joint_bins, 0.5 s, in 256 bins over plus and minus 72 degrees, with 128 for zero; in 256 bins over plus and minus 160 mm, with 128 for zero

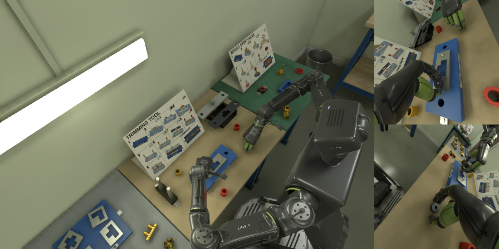R joints 81 65 -104 128 89 -41 -26, 323 -143 17, -1 0 -100, 13 99 0, 42, tips 15 18 124, 24 75 126, 6 75 125, -10 40 66, -21 39 60. L joints 97 54 -112 111 100 -37 -20, 437 139 57, 0 -1 -100, -36 93 -1, 21, tips 15 -29 124, 24 -66 125, 6 -65 125, -10 -42 56, -22 -42 51. Torso joints 443. Base. Camera 167 585 1143, 39 -47 -79, -81 -58 -6

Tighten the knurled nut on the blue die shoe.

128 128 128 128 128 128 128 65 128 132 128 128 121 128 128 122 128 128 128 128 128 128 128 128 128 128 128 128 128 128 125 129 147 131 129 114 129 128 114 129 128 130 132 128 129 131 128 128 128 128
